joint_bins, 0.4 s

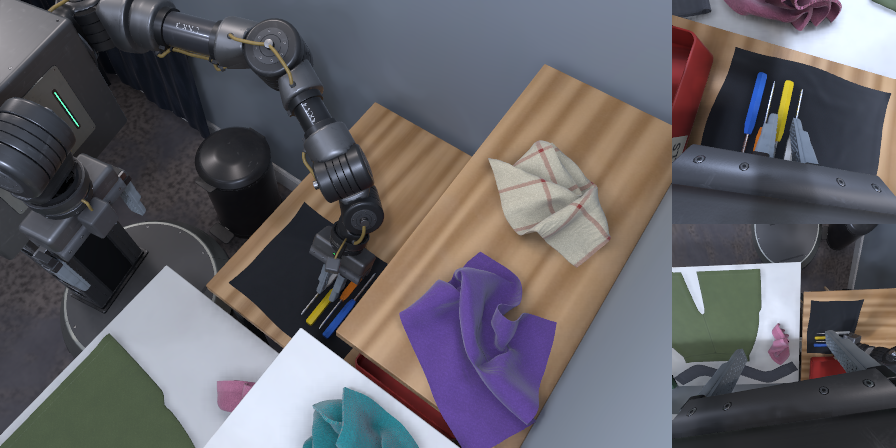R joints 167 4 -147 101 -27 68 -173, 438 -128 1208, 0 0 -100, 0 100 0, 110. L joints 95 10 -116 57 -47 39 -130, 648 58 836, -9 -49 -87, -98 18 0, 19. Torso joints 644. Base. Camera 857 -269 1842, -23 41 -88, 90 44 -3

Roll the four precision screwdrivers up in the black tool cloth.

128 128 128 128 128 128 128 255 132 144 147 164 114 89 175 72 128 128 128 128
